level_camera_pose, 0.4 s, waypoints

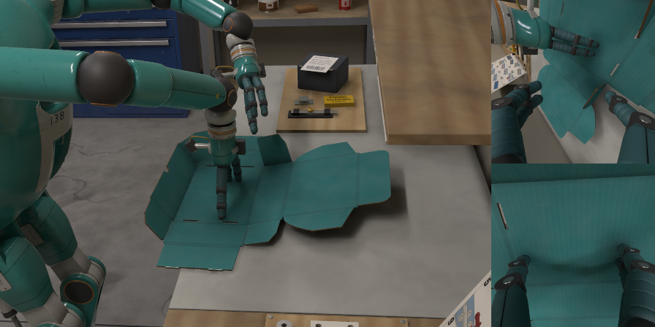R -84 785 1275, 1 100 0, 15 -1 99, 126, tips 0 -75 146, 12 74 147, -12 74 147. L -15 674 1411, 14 71 -69, -13 71 69, 94, tips 0 57 146, 12 -55 147, -12 -55 147. Base. Camera 1602, -3 49 87, 100 6 0
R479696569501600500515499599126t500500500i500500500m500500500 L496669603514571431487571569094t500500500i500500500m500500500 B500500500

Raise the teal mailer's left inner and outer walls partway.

R479701568500600501514499599118t500519505i500490504m500493502 L481674624509573432489568572095i500499500m500499500 B501500500
